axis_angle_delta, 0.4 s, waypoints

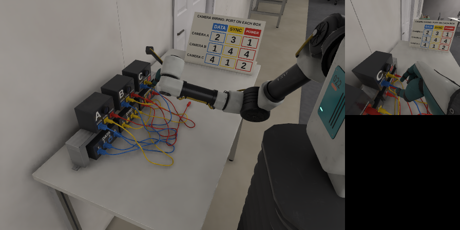R 515 -522 163, 55 -18 -82, -29 -96 2, 9, tips 15 29 125, 15 64 125, 6 43 74, -10 40 66, -22 40 59. Base. Camera 336 402 722, 9 -78 -62, -99 -12 1

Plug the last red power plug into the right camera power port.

position: -6.1 2.0 0.0; gripper: 0.9; thumb: 0.0 0.0 0.0; index: -0.1 0.0 0.0; middle: 0.0 0.0 0.0; ring: 0.0 0.0 0.0; little: 0.0 0.0 -0.1
base: 0.0 0.0 0.0
